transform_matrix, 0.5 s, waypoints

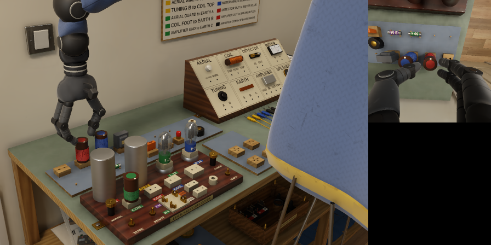R 774 164 115, -1 0 -100, 0 100 0, 40, tips 0 -32 176, 15 31 178, -15 31 178. Base. Camera -166 665 670, 65 -62 -44, -68 -73 4
matrix: -1.000 -0.004 -0.013 0.774 -0.004 1.000 0.003 0.164 0.013 0.003 -1.000 0.115; gripper: 0.040; thumb: 0.000 -0.032 0.176; index: 0.015 0.031 0.178; middle: -0.015 0.031 0.178
base: 0.000 0.000 0.000

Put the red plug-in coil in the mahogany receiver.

matrix: -1.000 -0.004 -0.008 0.774 -0.004 1.000 0.003 0.164 0.008 0.003 -1.000 0.096; gripper: 0.039; thumb: 0.000 -0.032 0.177; index: 0.015 0.029 0.178
